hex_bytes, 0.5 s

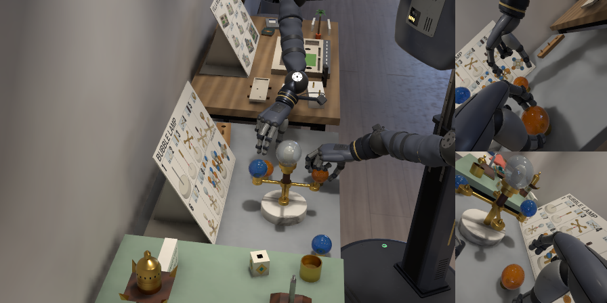R 147 966 1519, -19 94 -28, -53 -34 -78, 84, tips 15 -3 125, 24 96 125, 6 96 126, -10 40 66, -21 39 59. L 298 1021 1475, -30 95 11, 89 32 -32, 46, tips 15 -15 124, 24 -75 125, 6 -76 125, -10 -40 66, -21 -39 60. Camera 1864, 1 54 84, 100 -2 0

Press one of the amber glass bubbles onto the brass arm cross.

8008008008008008001F4800800800800800800800800800800800800800800800800800800800800800B448296AE77F7ED8C77CD7F58B57C78018017D180A7F27C9
